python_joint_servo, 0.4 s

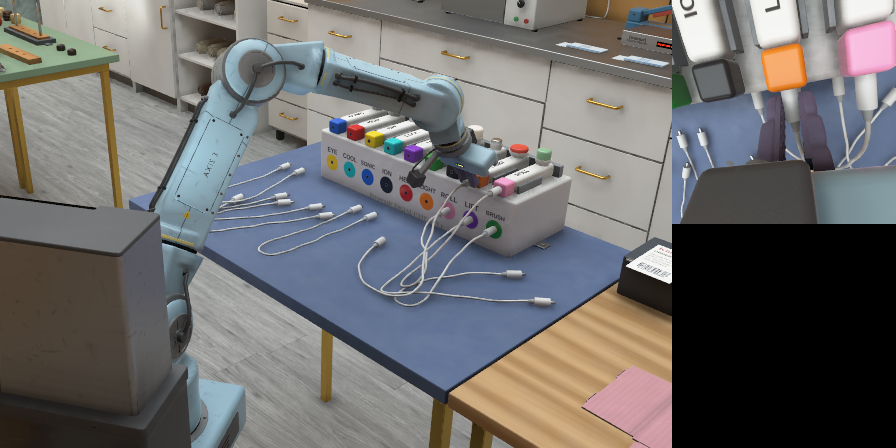R joints 12 36 -48 84 35 53 -55, 558 -412 137, 45 -29 -84, -55 -84 0, 12. Torso joints 343. Camera -834 -489 706, 88 20 -44, 24 -97 2
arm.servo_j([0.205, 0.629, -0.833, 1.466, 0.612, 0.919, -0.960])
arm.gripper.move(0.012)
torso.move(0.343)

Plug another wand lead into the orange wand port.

arm.servo_j([0.200, 0.622, -0.837, 1.471, 0.607, 0.920, -0.958])
arm.gripper.move(0.027)
